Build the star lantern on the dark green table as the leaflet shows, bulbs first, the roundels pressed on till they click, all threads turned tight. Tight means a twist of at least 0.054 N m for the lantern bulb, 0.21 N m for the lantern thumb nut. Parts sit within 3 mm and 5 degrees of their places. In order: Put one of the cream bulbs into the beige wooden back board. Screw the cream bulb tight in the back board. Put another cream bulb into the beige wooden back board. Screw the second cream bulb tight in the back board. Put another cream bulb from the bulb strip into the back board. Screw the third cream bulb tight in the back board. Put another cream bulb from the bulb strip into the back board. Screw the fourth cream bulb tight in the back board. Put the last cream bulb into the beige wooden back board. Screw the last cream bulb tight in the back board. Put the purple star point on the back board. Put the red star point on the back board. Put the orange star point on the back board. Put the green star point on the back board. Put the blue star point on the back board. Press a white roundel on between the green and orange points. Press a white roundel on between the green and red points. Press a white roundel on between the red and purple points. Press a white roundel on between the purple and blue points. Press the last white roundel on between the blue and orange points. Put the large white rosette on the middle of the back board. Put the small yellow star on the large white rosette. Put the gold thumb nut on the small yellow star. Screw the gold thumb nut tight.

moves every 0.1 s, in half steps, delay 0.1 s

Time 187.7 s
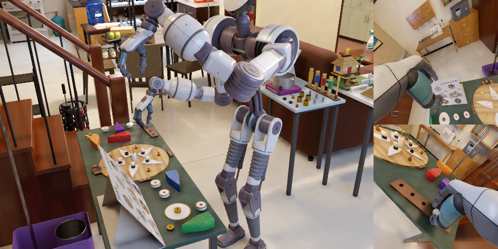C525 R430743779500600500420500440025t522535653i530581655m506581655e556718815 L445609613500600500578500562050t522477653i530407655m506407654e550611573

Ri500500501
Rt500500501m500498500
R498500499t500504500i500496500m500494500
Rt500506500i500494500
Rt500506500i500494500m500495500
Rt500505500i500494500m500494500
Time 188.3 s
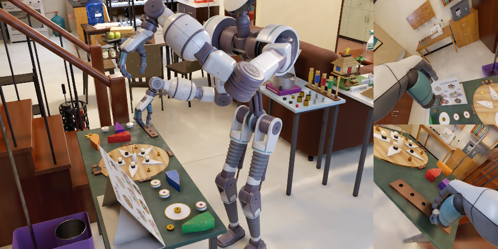C525 R429743779500600500420500440015t522540653i530576655m506575655e555718815 L445609613500600500578500562050t522477653i530407655m506407654e550611573

Rt500505500i500494500m500494500
Rt500501499i500498499m500499499
Rt500506498i500497498m500499498
Rt500511497i499495498m501498498
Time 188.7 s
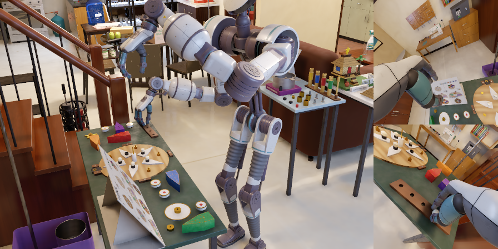C525 R429743779500600500420500440012t522541653i530574655m505574655e555718815 L445609613500600500578500562050t522477653i530407655m506407654e550611573

Rt501513496i499493497m501496498
hold
R497498501t500509497i500493498
R498486499t500507498i500494499m500496499
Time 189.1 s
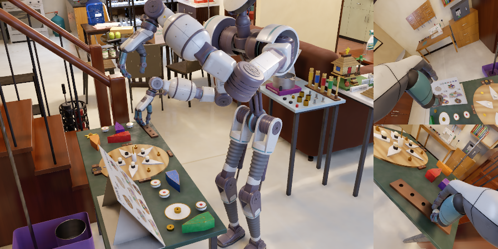C525 R429743779500600500420500440010t522543653i530573654m506574654e555718815 L445609613500600500578500562050t522477653i530407655m506407654e550611573

R499470497500496500500e487500506
R499456487500482500500
R494450472500466500500t500508498i500495498
R488456448500448500500
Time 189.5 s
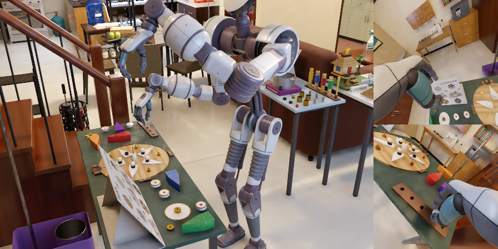C525 R429735775500600500429500430011t522542653i530573655m506573655e549716820 L445609613500600500578500562050t522477653i530407655m506407654e550611573

R484470427499432497500t500510497i500494498e396474545
R482482415499424497500t501511497m500496498e382474533
R481488413498422499500t501512497i499493498e375470523
R484492416498420499500e373468512
